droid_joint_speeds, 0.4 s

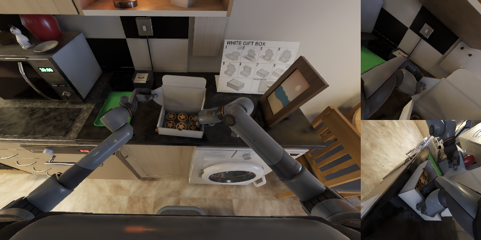R joints 12 39 -27 120 56 -66 -47, 512 -106 47, 33 1 -94, 10 99 5, 3, tips 16 39 122, 25 59 124, 6 59 123, -14 43 56. L joints 5 44 -29 112 -4 -18 125, 608 134 160, 44 -85 -27, -89 -46 -1, 0, tips 16 -39 123, 24 -52 124, 6 -53 124, -14 -43 56. Torso joints 755. Base. Head 1 52. Camera 122 2 589, 61 1 -79, 1 -100 0

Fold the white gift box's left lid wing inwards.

[0.00, 0.00, 0.00, 0.00, 0.00, 0.00, 0.00, 1.00, 0.000, 0.000, 0.000, 0.000, 0.000, 0.000, 0.000, 0.000, 0.000, 0.000, 0.000, 0.000, -0.37, -1.02, 0.14, 0.12, -1.06, -0.60, 0.01, 1.00, 0.000, 0.000, 0.000, 0.000, 0.000, 0.000, 0.000, 0.000, 0.000, 0.000, 0.000, 0.000, 0.000, 0.000, 0.000, 0.000, 0.00, 0.00]
